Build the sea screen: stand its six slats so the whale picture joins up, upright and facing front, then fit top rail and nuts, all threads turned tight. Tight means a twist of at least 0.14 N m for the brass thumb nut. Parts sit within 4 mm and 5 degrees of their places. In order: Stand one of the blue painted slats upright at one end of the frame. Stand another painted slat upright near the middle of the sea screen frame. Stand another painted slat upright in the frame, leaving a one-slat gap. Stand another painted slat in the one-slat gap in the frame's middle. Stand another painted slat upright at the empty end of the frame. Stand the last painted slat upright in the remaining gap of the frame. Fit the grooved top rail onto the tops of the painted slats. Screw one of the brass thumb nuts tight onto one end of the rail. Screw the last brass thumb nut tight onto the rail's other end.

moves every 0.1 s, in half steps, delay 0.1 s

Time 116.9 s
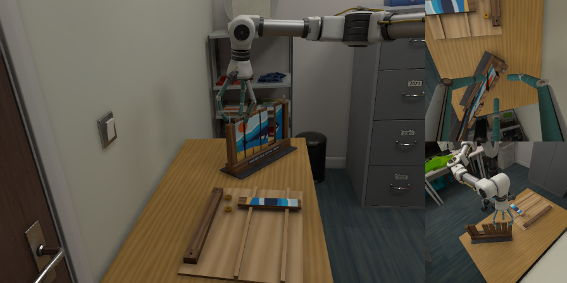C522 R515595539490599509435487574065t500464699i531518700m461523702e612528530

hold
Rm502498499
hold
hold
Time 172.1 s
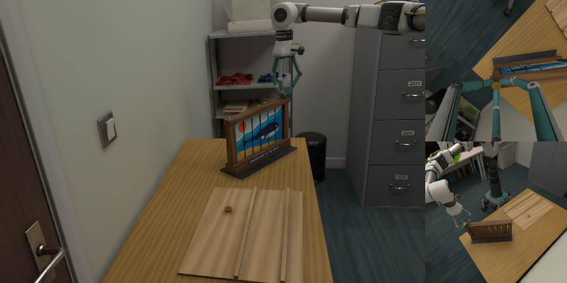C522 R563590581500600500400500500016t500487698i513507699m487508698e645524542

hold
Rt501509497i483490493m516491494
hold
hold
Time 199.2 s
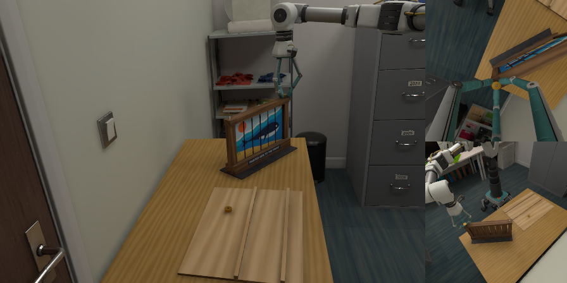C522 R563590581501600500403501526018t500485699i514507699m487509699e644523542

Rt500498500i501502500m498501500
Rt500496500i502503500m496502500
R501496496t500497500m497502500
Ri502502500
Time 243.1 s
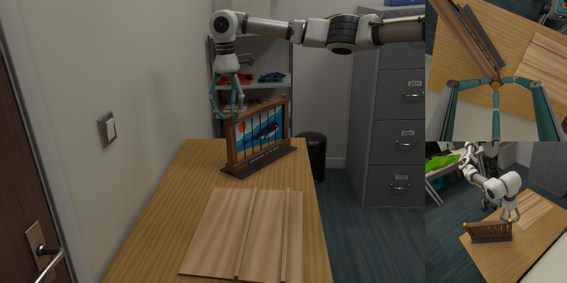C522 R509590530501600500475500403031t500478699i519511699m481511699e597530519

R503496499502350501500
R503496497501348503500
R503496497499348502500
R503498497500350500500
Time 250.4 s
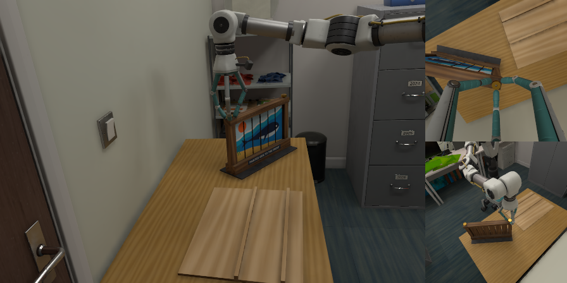C522 R509590530501600500410500457028t500481698i518510699m482511699e597531519

R503496497500494500500m499500500
R503496497500456500500
R503496497500414500500
R503496499499382502500
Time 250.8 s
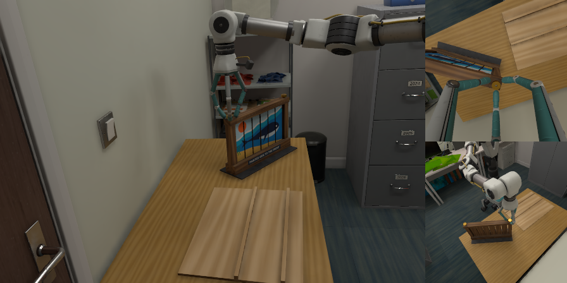C522 R509590530501600500415500447031t500478699i519511699m481511699e597530519

R503496499499366502500
R503496499499360502500
R503496497502358501500
R503496497502356501500
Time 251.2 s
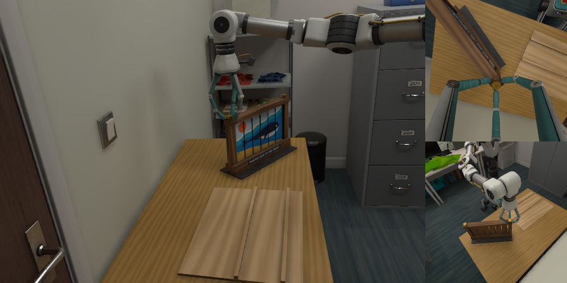C522 R509590531500600500471500404031t500478699i519511699m481511699e597530519

R501496496502356501500
R503496497500356500500
R503498497500356500500
R503496497500356500500
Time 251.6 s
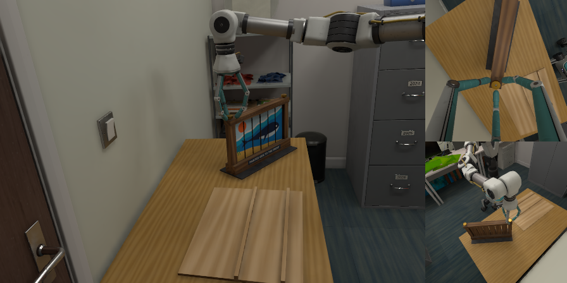C522 R509590531500600500547500412031t500478699i519511699m481511699e597529519

R503496497500356500500
R503496497500358500500
R503496499500358500500
R503496499499356502500
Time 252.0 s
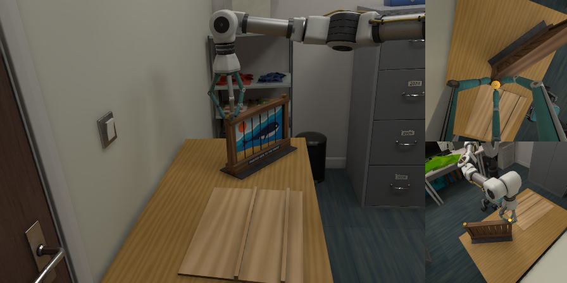C522 R509590530500600500596500471031t500478699i519511699m481511699e597528519

R503496497499364502500
R503496497499400502500
R503498497500442500500
hold
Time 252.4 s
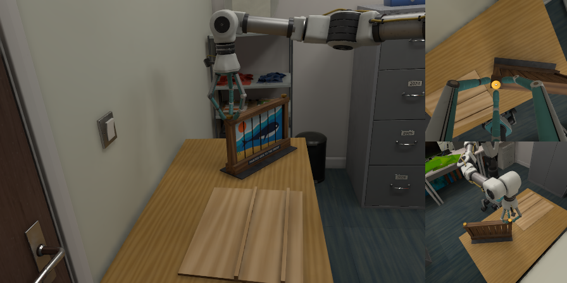C522 R509590530500600500593500536031t500478699i519511699m481511699e598527520

Rt500503500i498499500m502499500
R503496497t500508500i493496500m507496500
Rt500512500i490494500m510494500
Rt500502500i495497500m505497500
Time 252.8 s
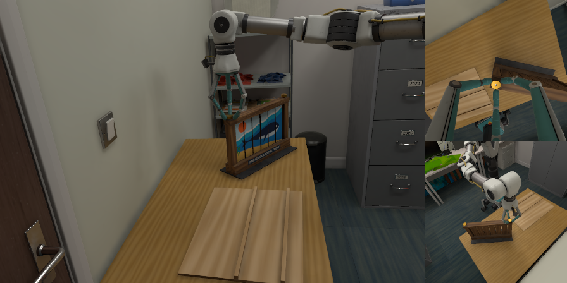C522 R509590531500600500590500543021t500483700i515509699m486508699e598527520

Rt500503498i496498498m503498498
Rt500508496i490494495m509495495
R503496497502508501500t500509496
R503496497502544501500
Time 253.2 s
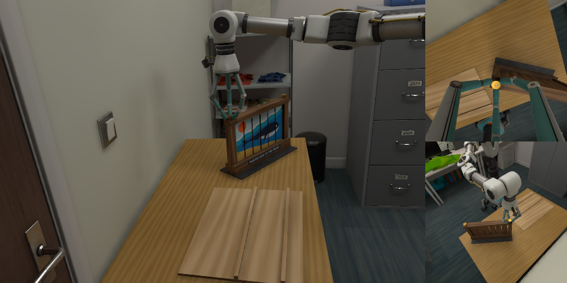C522 R509590531500600500591500542017t500485699i513508699m488507699e598527520

R503494497500586500500
R503494497500620500500m508494497
R503496497500636500500t500507498e493514491
R503496497500644500500
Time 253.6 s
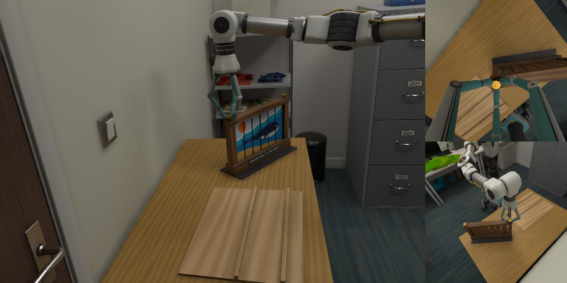C522 R509590530500600500600500499017t500485698i514507699m488508698e598527520

R503496497500638500500
R503494499500602500500i490497496m506492497
R504494500502560501500i489499496m505490497
Rt500508498i488499496m505488496
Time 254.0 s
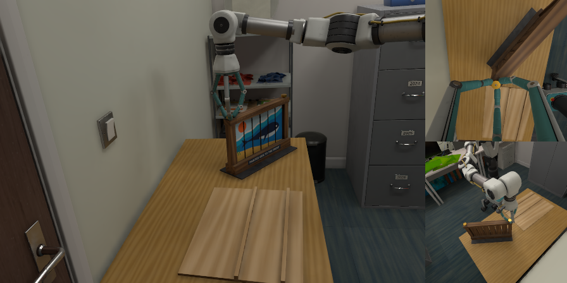C522 R508590530500600500577500436017t500485698i514505698m490510698e597529519

Rt500510497i486498495m507487495
Rt500511496i486496495m509486494
Rt500512496i486495495m510485494
R503496497500506500500t500514496i483494494m513483493
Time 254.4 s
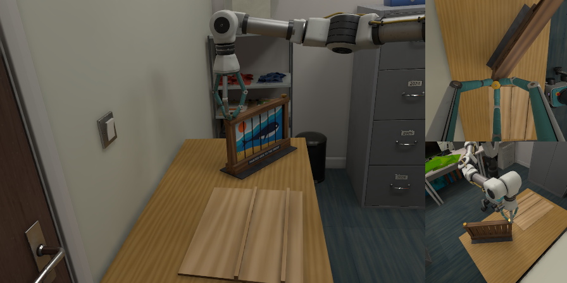C522 R509590530500600500573500431016t500485698i512507698m489509698e598530519

R503496497500542500500t500516494i480492492m515481491
R503494497500574500500m515480491
R503494499500572500500
Ri480493492m514479491
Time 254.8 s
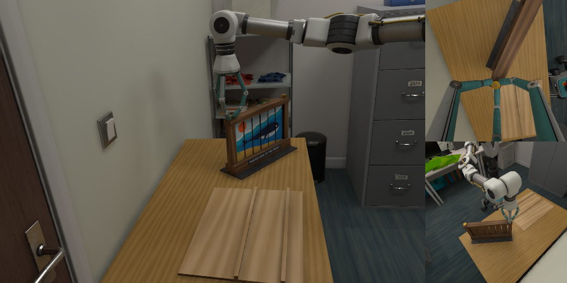C522 R508590530500600500555500416015t500485698i512506698m490509698e597530519

R504494500500522500500
hold
hold
Ri479494492m513477491
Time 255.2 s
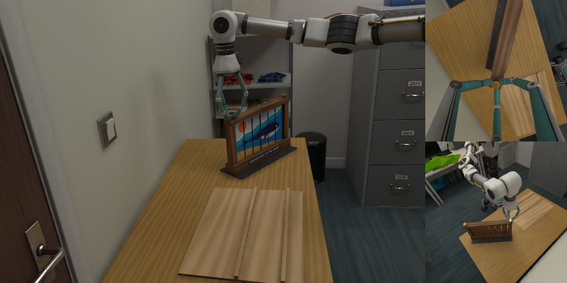C522 R508590530500600500543500410015t500485698i512506698m490509698e597530519

Rt500512496i484495494m510483493
Rt500504499i495498498m504494498
Rt500499500i501500500m500501500
Rt500499500i501501500m499500500
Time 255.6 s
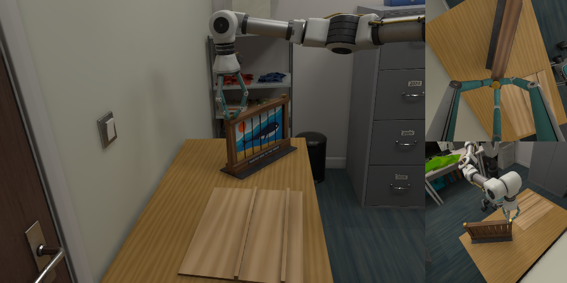C522 R509590530500600500542500409017t500484698i513506698m489510698e597530519

Rt500498500i501501500m498500500
Rt500498500i502501500m498500500
Rt500496500i504502500m497500500
Rt500498500i503502500m497500499
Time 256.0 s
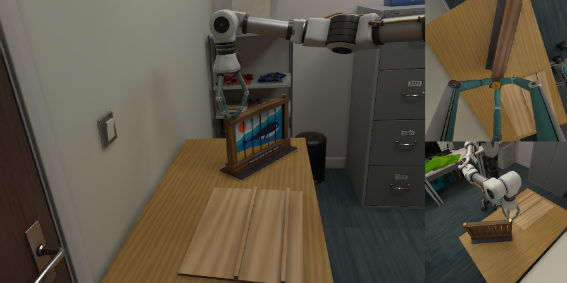C522 R509590531500600500542500409023t500482699i515507698m487512699e597530519

hold
Rt500499500i501501500m497501500
Rt500498501i502502501m497500501
Rt500497501i502502501m497500501
Ri502502501m498500501
Rm498500501
hold
